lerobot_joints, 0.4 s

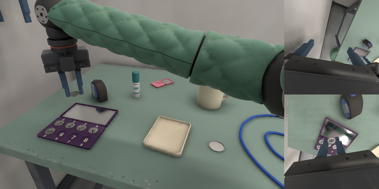R joints 58 18 -75 106 60 -102 45, 646 105 886, 1 0 -100, 58 -81 1, 25. L joints 120 -24 133 100 64 59 122, 792 400 1060, 0 0 -100, 0 -100 0, 110. Torso joints 737. Camera 245 -208 1131, 84 23 -49, 25 -97 -1
{"right_j1.pos": 58.0, "right_j2.pos": 18.0, "right_j3.pos": -74.6, "right_j4.pos": 105.8, "right_j5.pos": 60.5, "right_j6.pos": -101.5, "right_j7.pos": 44.7, "right_grip.pos": 23, "left_j1.pos": 120.2, "left_j2.pos": -24.0, "left_j3.pos": 133.1, "left_j4.pos": 100.0, "left_j5.pos": 64.5, "left_j6.pos": 58.7, "left_j7.pos": 121.7, "left_grip.pos": 100, "t1.pos": 737.5}

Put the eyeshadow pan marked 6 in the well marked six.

{"right_j1.pos": 55.0, "right_j2.pos": 20.0, "right_j3.pos": -79.1, "right_j4.pos": 112.8, "right_j5.pos": 58.2, "right_j6.pos": -100.1, "right_j7.pos": 51.0, "right_grip.pos": 20, "left_j1.pos": 120.2, "left_j2.pos": -24.0, "left_j3.pos": 133.1, "left_j4.pos": 99.9, "left_j5.pos": 64.5, "left_j6.pos": 58.7, "left_j7.pos": 121.8, "left_grip.pos": 100, "t1.pos": 737.2}
